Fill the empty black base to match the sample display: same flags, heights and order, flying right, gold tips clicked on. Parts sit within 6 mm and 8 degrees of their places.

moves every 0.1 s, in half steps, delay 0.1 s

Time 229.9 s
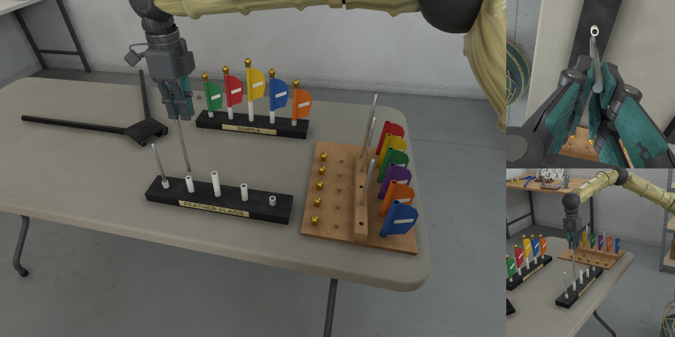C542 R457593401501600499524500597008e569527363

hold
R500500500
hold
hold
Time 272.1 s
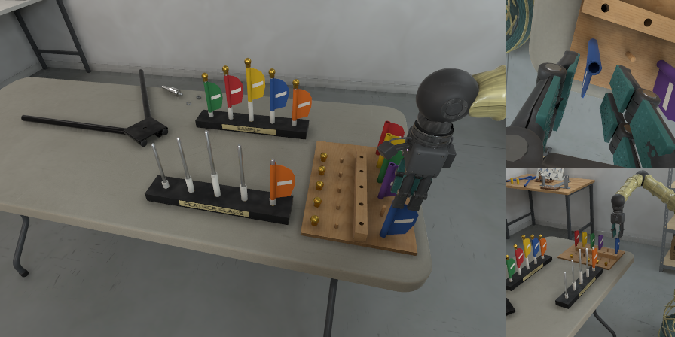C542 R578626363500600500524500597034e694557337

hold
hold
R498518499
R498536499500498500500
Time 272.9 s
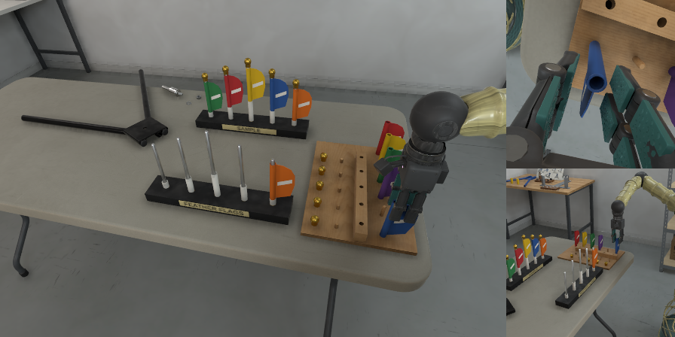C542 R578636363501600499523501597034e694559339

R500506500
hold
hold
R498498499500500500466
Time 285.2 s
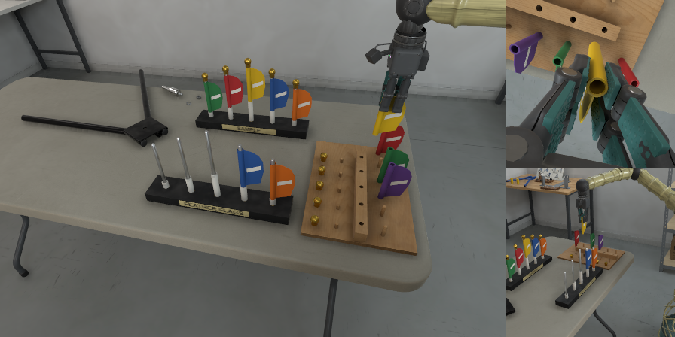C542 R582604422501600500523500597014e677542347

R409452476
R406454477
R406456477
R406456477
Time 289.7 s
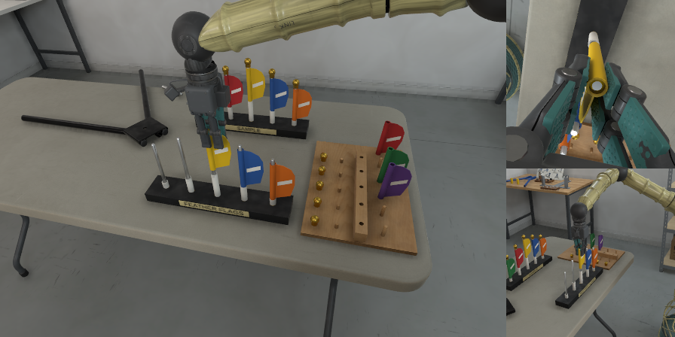C542 R475611397502600499523500597014e585525365

hold
hold
hold
R500502500500500500519
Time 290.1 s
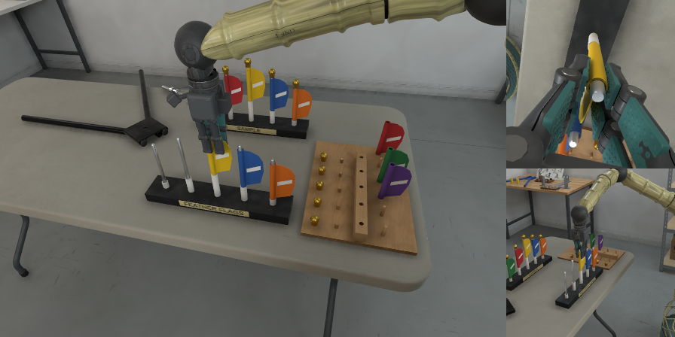C542 R475613397502600499523500597014e586526366

R500500500
R500488500
R500474500
R501456498e502476486
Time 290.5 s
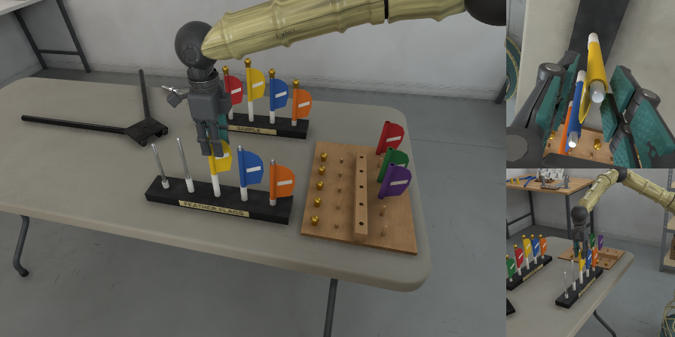C542 R475612397502600499523500597033e586526365

R507444498e509472484
R540454490
R578476486
R601494485
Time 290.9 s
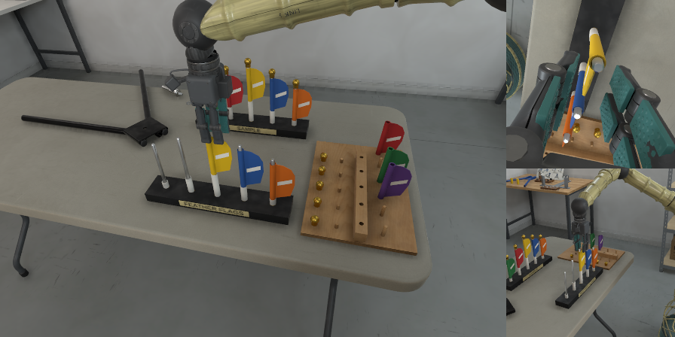C542 R478603396502600500523500597034e590521363

R604506484
R602514493
R604514506
R605516520
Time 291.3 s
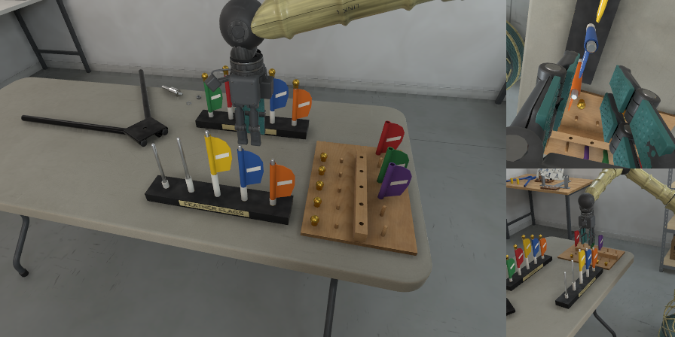C542 R500603394501600500523500597034e612519362

R601514527
R600516534
R597516537500502500500
R596516542
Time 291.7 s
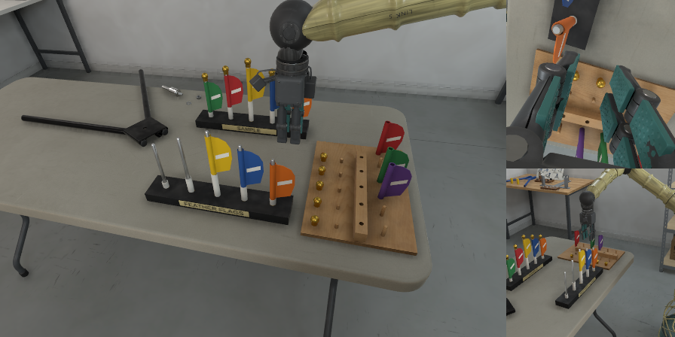C542 R522607399501600500523500597034e632523360

R594514545
R594514548
R591514548
R591514551
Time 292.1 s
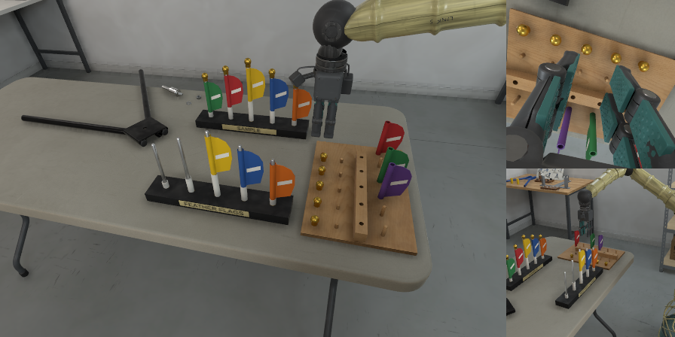C542 R542610408500600500524500597034e648529358

R590514552
R589514554
R591514553
R589514554
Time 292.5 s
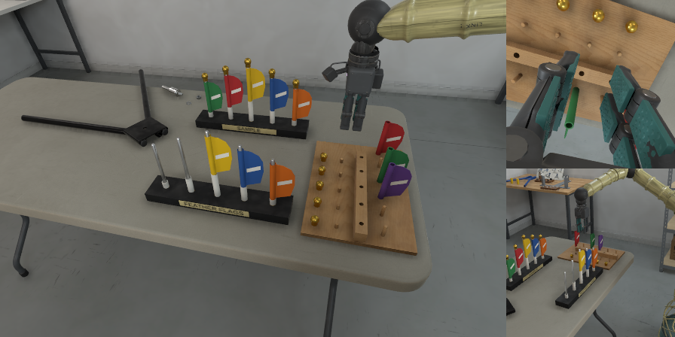C542 R562613420501600499524501597034e661536355

R589514554
R587516552
R588518551
R585526548
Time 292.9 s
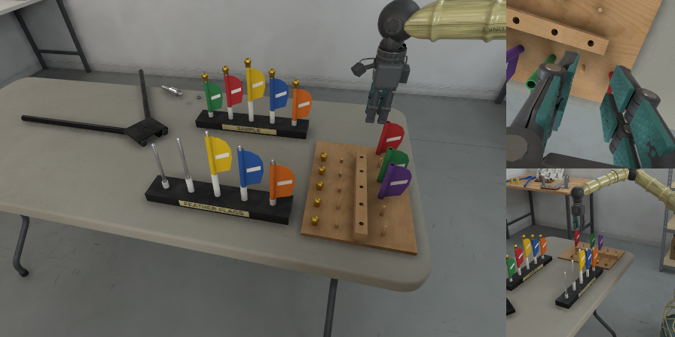C542 R581617431501600499524501597034e670542353

R575536545
R550540531
R522534514
R503518503
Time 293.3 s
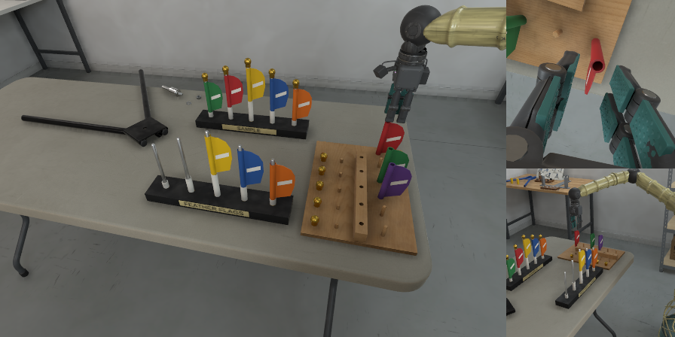C542 R597624440500600499524501597034e675548351

R498504499
R497498497
hold
hold
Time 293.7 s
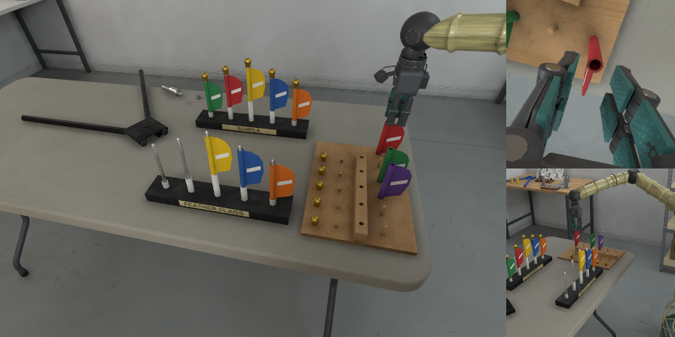C542 R598627441501600499524500597034e675549352

hold
hold
R496498499
R496498499
hold
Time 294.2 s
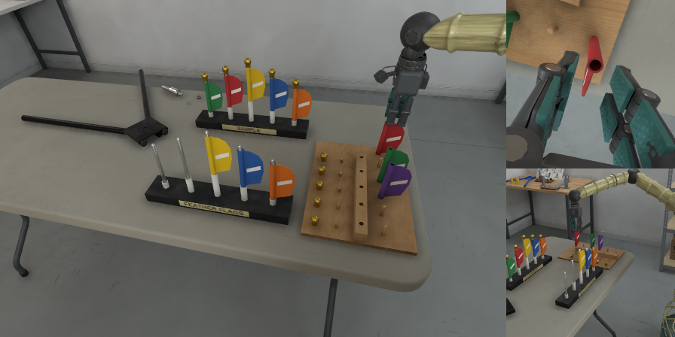C542 R598627441501600499524500597034e675549352

hold
R498516499
R498536499
R501548498500498500500
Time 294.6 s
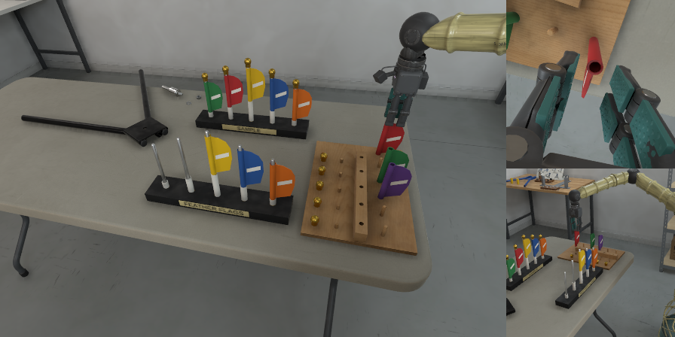C542 R597628441501600499524500597034e675549352

R501546498
R498530499
R498514499
R498504499
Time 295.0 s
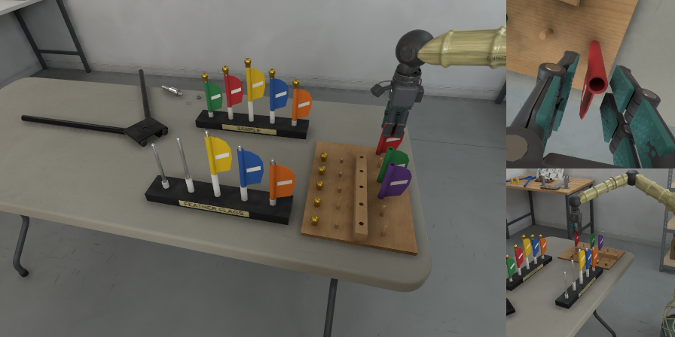C542 R598637441501600499523501597034e674552353

hold
hold
R498498499500500500466
hold
